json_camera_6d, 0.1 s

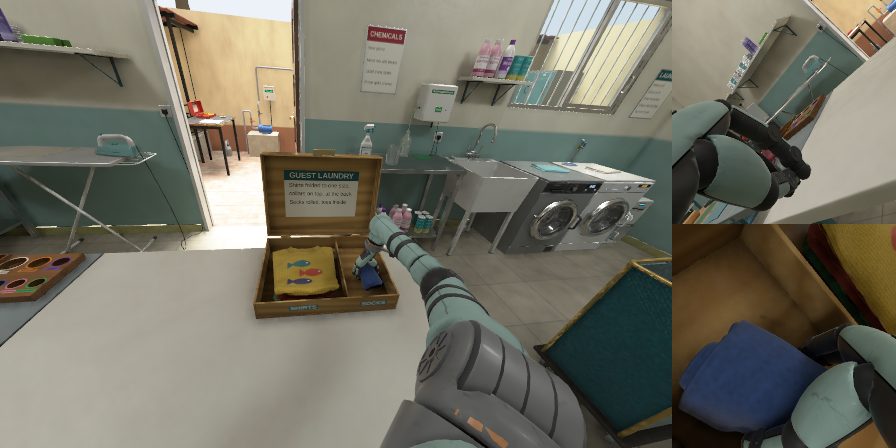R 121 188 828, 33 77 55, -93 35 6, 50, tips 12 10 105, 18 72 105, 3 72 105. L -457 437 212, -41 44 80, 47 85 -23, 0, tips 11 -42 101, 21 -40 103, 2 -40 105. Base. Head -49 29. Camera 1427, 7 -85 -53
{"right": {"position": [0.121, 0.188, 0.828], "rotation": [0.146, 0.532, -0.834, -0.934, 0.352, 0.061], "gripper": 0.050, "thumb": [0.012, 0.010, 0.105], "index": [0.018, 0.072, 0.105], "middle": [0.003, 0.072, 0.105]}, "left": {"position": [-0.457, 0.437, 0.212], "rotation": [0.782, -0.284, 0.555, 0.470, 0.854, -0.225], "gripper": 0.000, "thumb": [0.011, -0.042, 0.101], "index": [0.021, -0.040, 0.103], "middle": [0.002, -0.040, 0.105]}, "base": [0.000, 0.000, 0.000], "head": [-0.852, 0.498]}

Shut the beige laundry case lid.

{"right": {"position": [0.119, 0.183, 0.826], "rotation": [0.146, 0.532, -0.834, -0.938, 0.342, 0.054], "gripper": 0.058, "thumb": [0.012, 0.004, 0.105], "index": [0.018, 0.075, 0.105], "middle": [0.003, 0.075, 0.105]}, "left": {"position": [-0.457, 0.437, 0.212], "rotation": [0.782, -0.285, 0.554, 0.470, 0.854, -0.224], "gripper": 0.000, "thumb": [0.007, -0.037, 0.102], "index": [0.021, -0.040, 0.103], "middle": [0.002, -0.041, 0.106]}, "base": [0.000, 0.000, 0.000], "head": [-0.849, 0.499]}
